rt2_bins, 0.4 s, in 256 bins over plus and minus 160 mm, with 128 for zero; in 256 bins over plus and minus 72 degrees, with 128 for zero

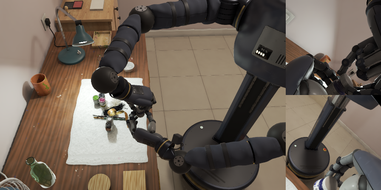R 523 -251 1040, -4 -6 -100, -85 53 1, 23, tips 15 27 124, 24 65 126, 7 65 125, -10 43 56, -22 42 51. L 524 -250 1006, -65 -76 -1, -76 65 -3, 27, tips 15 -25 124, 21 -67 126, 4 -67 125, -12 -60 122, -27 -63 109. Camera 868 73 1653, -48 -44 -76, -67 74 0

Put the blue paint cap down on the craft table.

0 127 119 137 128 127 119 234 128 128 128 128 128 128 128 128 128 128 128 128 128 128 128 129 131 128 128 128 128 225 128 128 128 128 128 128 128 128 128 128 128 128 128 128 128
